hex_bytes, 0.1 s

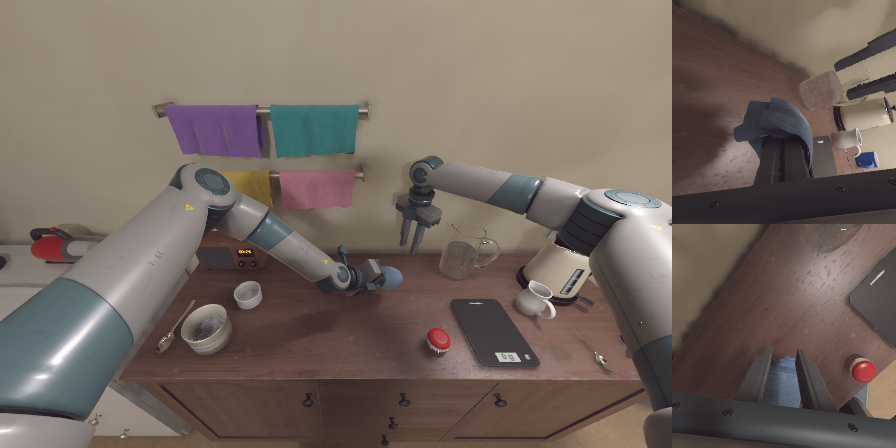R 240 487 564, 0 100 0, 54 0 -84, 35. L 176 573 500, 72 53 45, 60 -80 -2, 3. Base. Head 0 35. Camera 802, 0 58 82, 100 0 0

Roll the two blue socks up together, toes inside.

83981C81D800800800BAC7EA80D8447F68038C5F6C800800800800800
